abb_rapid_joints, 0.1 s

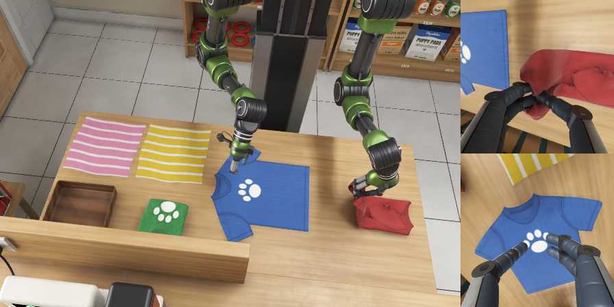R joints -26 -25 132 -28 -78 -135, 336 -151 132, -1 0 -100, -94 34 1, 29, tips 0 -24 146, 12 22 147, -12 22 147. L joints 6 -5 118 -24 -107 -109, 415 262 138, -2 -29 -96, 7 96 -29, 0, tips 0 6 141, 12 -9 145, -12 -8 144. Torso joints 688. Base. Camera 1111 -173 1356, -56 -1 -83, -7 100 4
T_ROB_R: MoveAbsJ [-26.4,-25.5,131.9,-28.3,-78.1,-134.9], vmax, fine, tool0;
T_ROB_R: g_MoveTo 29.2;
T_ROB_R: Set_thumb [0.0,-24.0,145.6];
T_ROB_R: Set_index [11.5,22.1,146.7];
T_ROB_R: Set_middle [-11.5,22.5,146.5];
T_ROB_L: MoveAbsJ [6.4,-4.8,117.9,-24.0,-107.1,-109.0], vmax, fine, tool0;
T_ROB_L: g_MoveTo 0.0;
T_ROB_L: Set_thumb [0.0,5.8,140.7];
T_ROB_L: Set_index [11.5,-8.6,144.6];
T_ROB_L: Set_middle [-11.5,-7.7,144.0];
Set_torso [688.0];
Set_base [0.0,0.0,0.0];

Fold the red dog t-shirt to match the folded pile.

T_ROB_R: g_MoveTo 28.8;
T_ROB_R: Set_thumb [0.0,-23.7,145.5];
T_ROB_R: Set_index [11.5,22.3,146.6];
T_ROB_L: MoveAbsJ [13.6,-3.0,117.2,-19.6,-106.9,-114.7], vmax, fine, tool0;
T_ROB_L: Set_thumb [0.0,-13.1,129.8];
T_ROB_L: Set_index [11.5,9.0,136.2];
T_ROB_L: Set_middle [-11.5,9.1,135.8];
